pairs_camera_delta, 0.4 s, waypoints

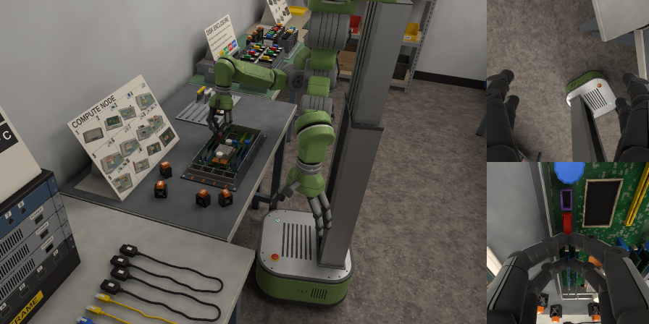R -101 -129 1552, -13 92 36, 94 23 -24, 0, tips 19 -6 146, 18 8 147, -18 7 146, -18 -8 146. L 148 136 1002, -4 81 58, -73 -42 53, 126, tips 18 74 147, 18 -74 147, -18 -74 147, -18 74 147. Base. Camera 863, 4 -81 -58

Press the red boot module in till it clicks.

R: position x=+0 y=+11 z=+8 thumb thumb_x=+0 thumb_y=+17 thumb_z=-9 index index_x=+0 index_y=-25 index_z=-13 middle middle_x=+0 middle_y=-24 middle_z=-13 ring ring_x=+0 ring_y=+24 ring_z=-13 | L: position x=+0 y=+0 z=+0
